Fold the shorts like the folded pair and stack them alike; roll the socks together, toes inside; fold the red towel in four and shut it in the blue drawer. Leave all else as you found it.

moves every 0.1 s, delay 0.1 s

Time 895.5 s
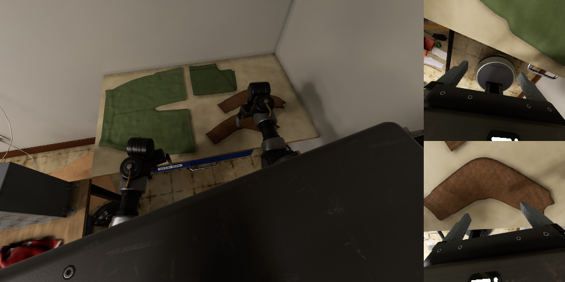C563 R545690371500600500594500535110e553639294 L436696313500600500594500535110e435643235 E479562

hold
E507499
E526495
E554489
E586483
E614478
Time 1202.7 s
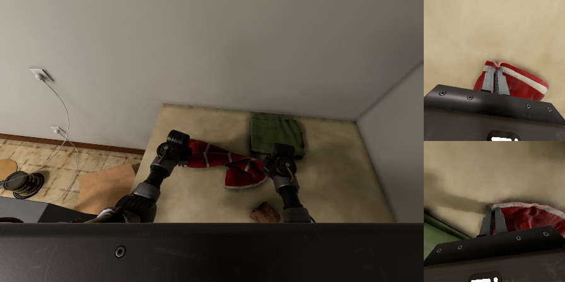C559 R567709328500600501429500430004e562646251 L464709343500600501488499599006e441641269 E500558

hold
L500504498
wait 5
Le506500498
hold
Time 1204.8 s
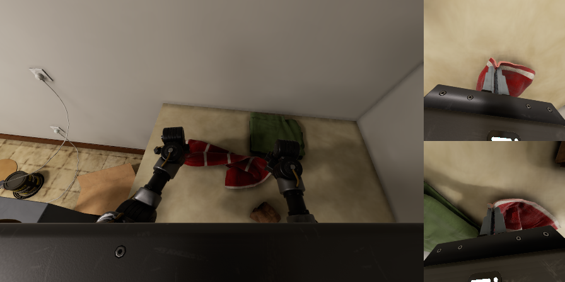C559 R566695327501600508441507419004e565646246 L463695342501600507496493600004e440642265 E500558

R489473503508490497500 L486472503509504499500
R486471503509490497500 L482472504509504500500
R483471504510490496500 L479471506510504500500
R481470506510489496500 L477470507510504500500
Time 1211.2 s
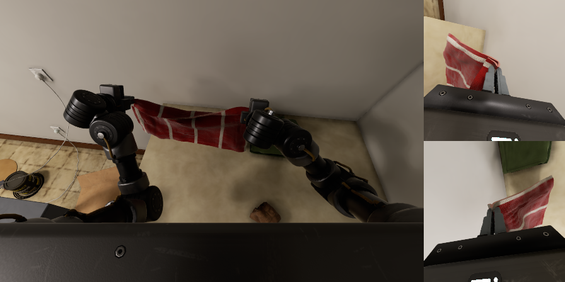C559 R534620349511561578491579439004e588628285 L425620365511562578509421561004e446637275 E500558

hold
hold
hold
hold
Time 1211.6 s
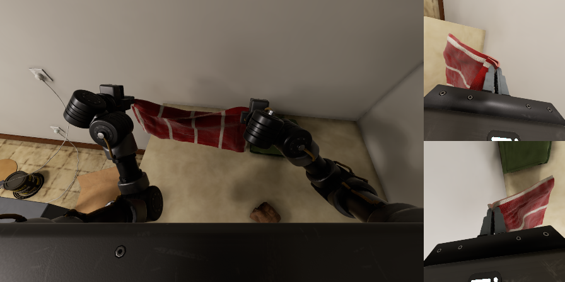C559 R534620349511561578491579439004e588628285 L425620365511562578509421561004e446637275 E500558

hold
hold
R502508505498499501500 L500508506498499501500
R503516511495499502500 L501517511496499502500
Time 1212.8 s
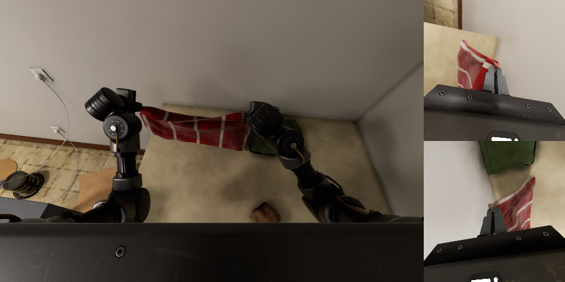C559 R535636355504575566487566426004e581637274 L425637372504575566512434574004e436638275 E500558

R498524484495499502500 L498524484495499502500
R498525479495500503500 L497524480495499503500
R498523476495500503500 L497523477494500503500
R497522475494499502500 L496522475494500502500
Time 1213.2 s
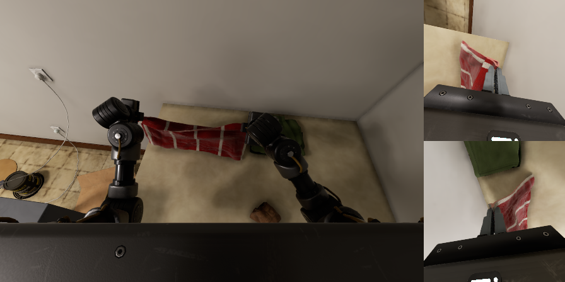C559 R535647350501580560486560421004e580640266 L424647366500580560514441579004e431641268 E500558

R496521474493499501500 L496521474494500501500
R496519473494500500500 L496519473494500500500
R496518470494500500500 L496517471494500500500
R497517469494500500500 L496517469494500500500
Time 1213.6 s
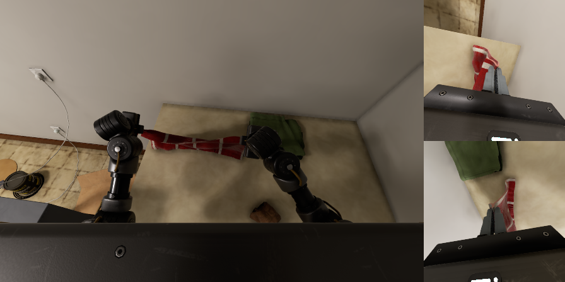C559 R533655339498584553485553416004e580643256 L423656355499585553515448584004e426644259 E500558

R496517467494500500500 L496516468494500500500
R495516468494500500500 L496516468494500500500
R495516469493500500500 L496516468494500500500
R495516469493500500500 L495516469494500500500
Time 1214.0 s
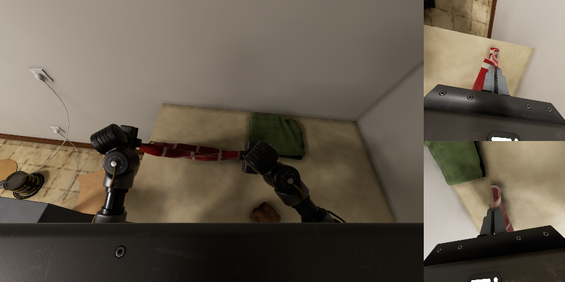C559 R532662326499588547485546413004e583644250 L421663342498589546514454588004e423646249 E500558

R496515470494500500500 L495515470493500500500
R496515470494500500500 L496515471493500500500
R496514471493500500500e499502482 L497514471494500500500
R496514472493500499500e498502483 L497514472494500499500
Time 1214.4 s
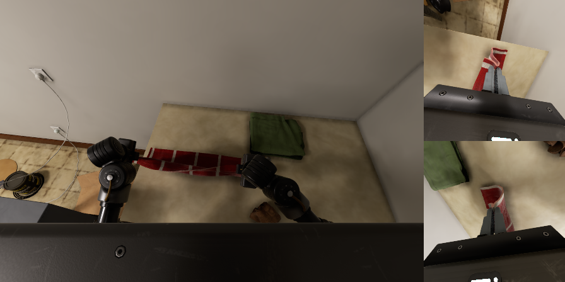C559 R530669313499592539485539409004e585644242 L419669330498592538514462591004e420646239 E500558

R496513474494500499500e498501484 L496513474494500499500
R496513475494500500500e500501485 L496514475494500500500
R497513475494500500500e499501484 L497513476494500500500
R497513476494500500500e498501484 L497512476493500500500
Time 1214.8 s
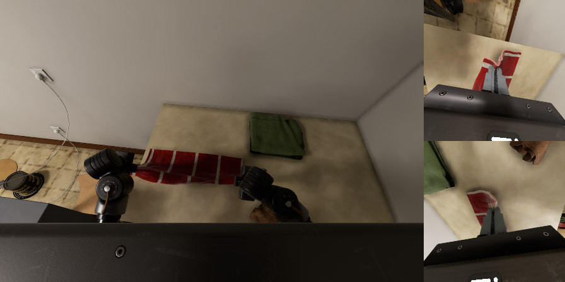C559 R528675302499595531485531406004e585645236 L417675318499595531514469594004e421646231 E500558

R497512477494500500500e498500485 L497512477493500500500
R497511479494500500500e497500486 L496511479494500500500
R497511480494500500500e497500487 L497511479495500500500
R497511480495500500500e497500487 L497511480495500500500
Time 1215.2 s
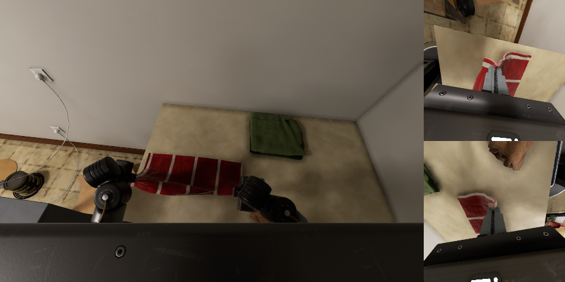C559 R527680293499597524485523404004e584645231 L416680309499597523514477596004e420646224 E500558

R497511480495500500500e498500488 L497511481495500500500
R498510481495500500500e498500488 L497510482495500500500
R499506489e498500492 L499506488
Re498500496
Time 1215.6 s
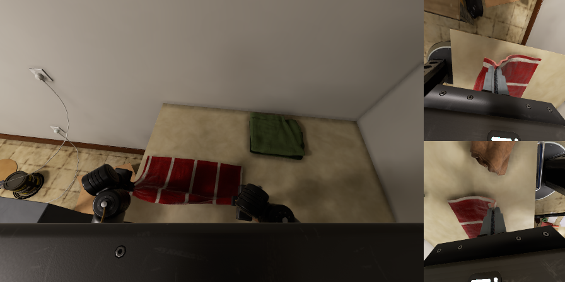C559 R526684285499599517485517402004e584644226 L415684301500599517514484598004e420645219 E500558

hold
hold
hold
hold
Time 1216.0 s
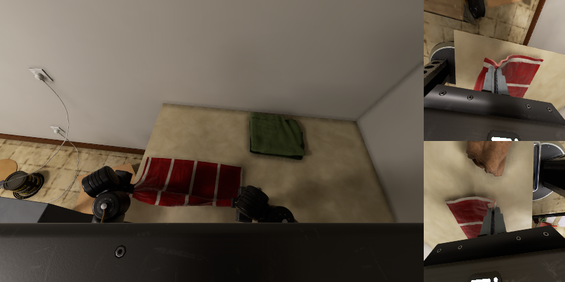C559 R526685284499599516485516402004e584644225 L415685300499599516514484598004e420645218 E500558

hold
hold
hold
hold
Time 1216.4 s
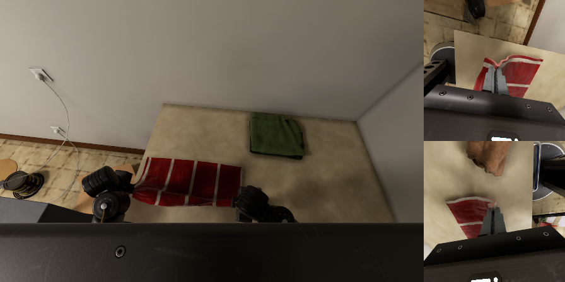C559 R526685284499599516485516402004e584644225 L415685300499599516514484598004e420645218 E500558

R501499506499500499500 L500499506
R501498512 L501499512499500499500
R501498516499500499500 L501499517
R502499518499500499500 L501499518499500499500
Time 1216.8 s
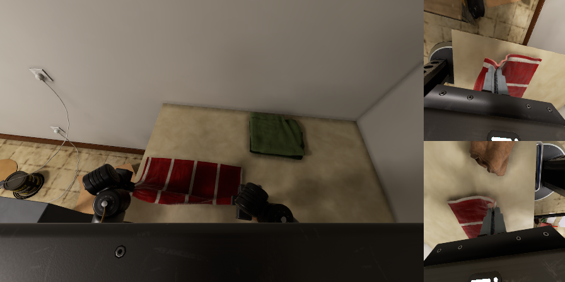C559 R526684287500599516486516402004e582645226 L415684302500599516514485598004e420645221 E500558

R503499519499500499500 L501499518499500499500
R503499519499500499500 L501499518499500499500
R503500519499500499500 L502499519498500499500
R503500521499500499500 L502500520
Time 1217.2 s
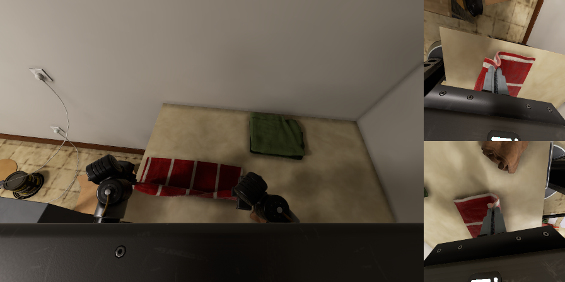C559 R527684294501599515486515402004e577646229 L415684310501599514514486598004e420646229 E500558

R503502523498500500500 L501502522498500500500
R503504524497500500500 L501505522497500500500
R503508523497500500500 L501507522497500500500
R503509523497500500500 L502509521497500500500
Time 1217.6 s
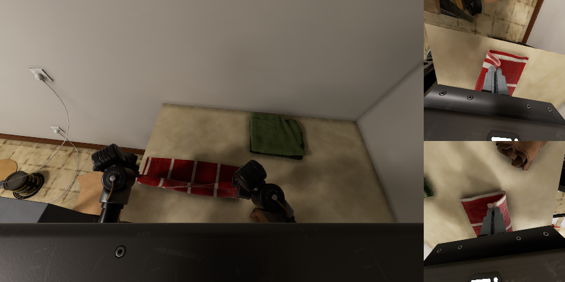C559 R528685303502599512486512402004e570647234 L416685318502599511514488598004e420646239 E500558

R504510522497500501500 L502510521497500501500
R503511521497500501500 L502512520497500501500
R503513519497500500500 L501513518497500501500
R502515517497500500500 L501514516497500500500
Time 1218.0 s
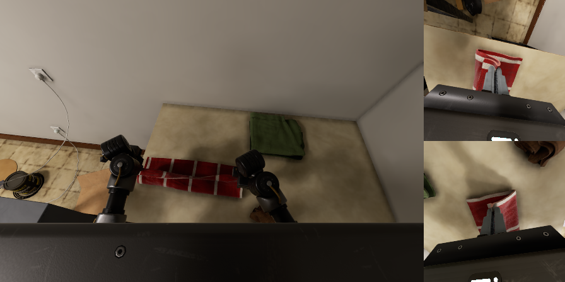C559 R530689312501600508486508401004e563647239 L417689327501600507514493599004e423646249 E500558

R502515514497500500500 L501515514497500500500
R502515511497500500500 L501515511497500501500
R502514510498500500500 L500514509498500501500
R501514508498500501500 L500514507498500500500
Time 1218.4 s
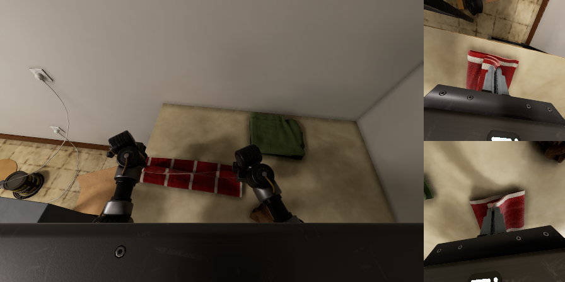C559 R530695319501600504486504401004e560646245 L418696333501600503514497599004e426644257 E500558

R501515506498500501500 L500515505498500500500
R501514505498500500500 L500514504498500501500
R500509503 L500509503
R500503500
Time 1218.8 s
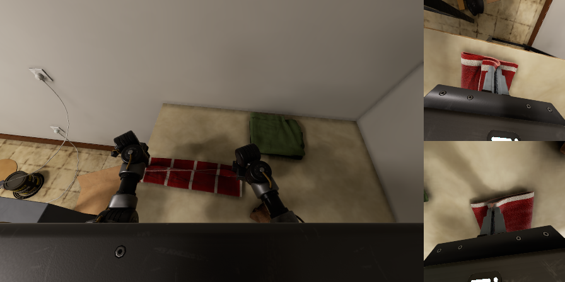C559 R531702322500600501486501401004e558646248 L418702336500600500514500599004e429643261 E500558

hold
hold
hold
hold
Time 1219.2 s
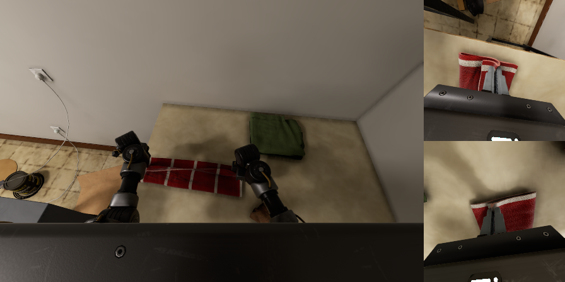C559 R531702322500600501486501401004e558646248 L418703336500600500514500599004e430643262 E500558

hold
hold
hold
R500503500 L500503500
